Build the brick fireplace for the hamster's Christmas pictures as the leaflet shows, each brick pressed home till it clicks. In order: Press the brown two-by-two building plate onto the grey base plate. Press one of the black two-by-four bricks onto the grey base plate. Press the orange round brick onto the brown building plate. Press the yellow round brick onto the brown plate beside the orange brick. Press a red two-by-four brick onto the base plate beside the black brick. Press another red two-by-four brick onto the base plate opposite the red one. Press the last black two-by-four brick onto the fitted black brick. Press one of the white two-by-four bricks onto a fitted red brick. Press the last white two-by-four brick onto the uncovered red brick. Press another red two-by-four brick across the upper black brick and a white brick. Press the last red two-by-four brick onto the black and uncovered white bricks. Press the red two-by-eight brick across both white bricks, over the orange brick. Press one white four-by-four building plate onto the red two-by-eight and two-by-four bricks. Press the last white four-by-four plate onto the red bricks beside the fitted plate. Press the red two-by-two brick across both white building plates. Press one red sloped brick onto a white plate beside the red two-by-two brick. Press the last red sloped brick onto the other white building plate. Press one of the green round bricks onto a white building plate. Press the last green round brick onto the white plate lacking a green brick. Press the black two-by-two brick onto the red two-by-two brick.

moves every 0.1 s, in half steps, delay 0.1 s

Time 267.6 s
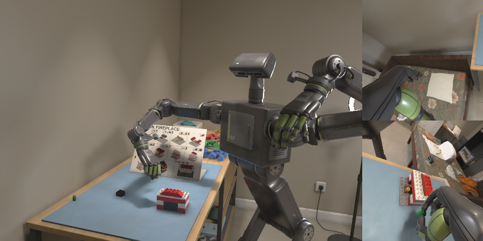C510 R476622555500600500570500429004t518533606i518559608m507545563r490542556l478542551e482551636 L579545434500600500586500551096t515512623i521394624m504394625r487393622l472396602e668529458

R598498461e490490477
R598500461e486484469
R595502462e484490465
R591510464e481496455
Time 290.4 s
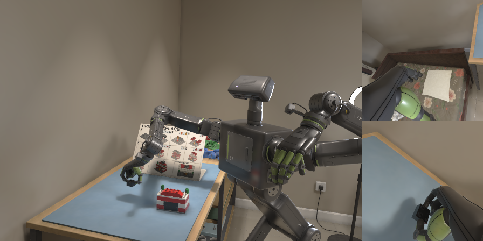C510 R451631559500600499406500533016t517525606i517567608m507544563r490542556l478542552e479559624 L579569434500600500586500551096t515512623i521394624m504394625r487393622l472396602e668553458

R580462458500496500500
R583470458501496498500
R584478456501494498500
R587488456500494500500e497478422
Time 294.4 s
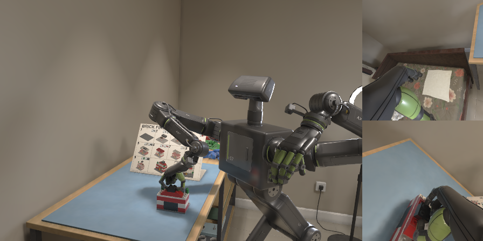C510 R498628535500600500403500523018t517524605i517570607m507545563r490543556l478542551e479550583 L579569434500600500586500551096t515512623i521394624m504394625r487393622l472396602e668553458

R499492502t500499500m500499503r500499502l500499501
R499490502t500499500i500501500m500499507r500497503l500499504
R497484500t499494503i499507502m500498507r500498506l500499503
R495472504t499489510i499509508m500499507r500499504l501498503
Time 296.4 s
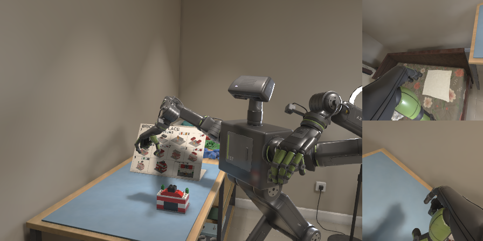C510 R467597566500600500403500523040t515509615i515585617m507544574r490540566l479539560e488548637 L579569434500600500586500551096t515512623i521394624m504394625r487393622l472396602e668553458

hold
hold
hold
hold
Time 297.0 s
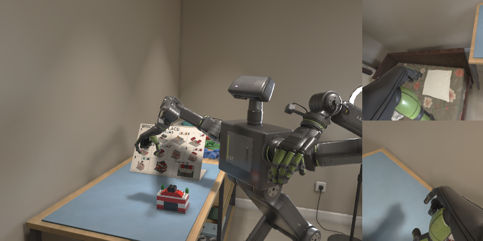C510 R467597566500600500403500523040t515509615i515585617m507544575r490540566l479539560e488548637 L579569434500600500586500551096t515512623i521394624m504394625r487393622l472396602e668553458

done
